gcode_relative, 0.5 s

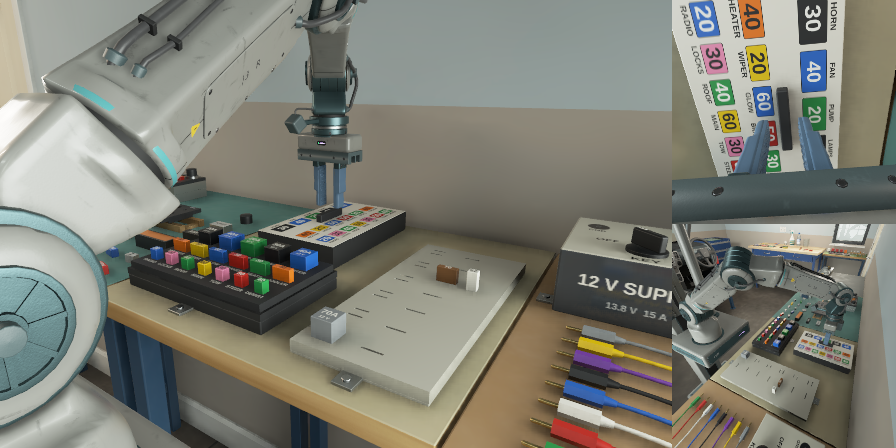R 663 183 74, 0 0 -100, -1 100 0, 28. Base. Camera -12 -294 275, 79 54 -29, 57 -82 0

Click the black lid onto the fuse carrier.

G91 G1 X0.4 Y1.3 Z-21.1
